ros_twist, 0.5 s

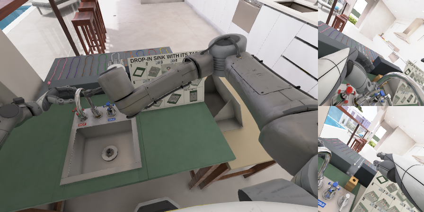R 613 64 1098, 35 2 -94, 94 3 35, 40, tips 30 105 101, 29 155 104, 5 165 110, -19 156 106. L 671 280 1019, 7 -95 -30, -100 -8 1, 39, tips 14 -23 134, 25 -78 135, 7 -78 135, -11 -79 131. Base. Head -12 50. Camera 131 -13 1503, 63 -14 -77, -21 -98 0

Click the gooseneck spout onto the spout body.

right_twist: {linear: {x: -0.021, y: -0.232, z: -0.020}, angular: {x: 0.03, y: 0.30, z: -0.32}}
right_gripper: {position: 0.039}
right_thumb: {thumb_x: 0.000, thumb_y: 0.000, thumb_z: 0.000}
right_index: {index_x: 0.000, index_y: 0.000, index_z: 0.000}
right_middle: {middle_x: 0.000, middle_y: 0.000, middle_z: 0.000}
right_ring: {ring_x: 0.000, ring_y: 0.000, ring_z: 0.000}
left_twist: {linear: {x: 0.021, y: 0.029, z: -0.007}, angular: {x: 1.57, y: 0.11, z: -0.01}}
left_gripper: {position: 0.039}
left_thumb: {thumb_x: 0.000, thumb_y: 0.000, thumb_z: 0.000}
left_index: {index_x: 0.000, index_y: 0.000, index_z: 0.000}
left_middle: {middle_x: 0.000, middle_y: 0.000, middle_z: 0.000}
left_ring: {ring_x: 0.000, ring_y: 0.000, ring_z: 0.000}
cmd_vel: {linear: {x: 0.000, y: 0.000}, angular: {z: 0.000}}
head: {pan: 0.00, tilt: 0.00}
